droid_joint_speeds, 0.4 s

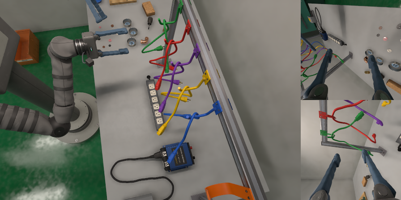R joints 44 12 -51 121 15 -92 -37, 620 27 333, 96 24 -14, -4 -37 -93, 76. L joints 60 83 -60 126 -98 57 -148, 489 265 232, 44 -55 -71, 1 79 -61, 124. Camera 685 -451 910, 5 34 -94, 100 -6 3

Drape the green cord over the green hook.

done
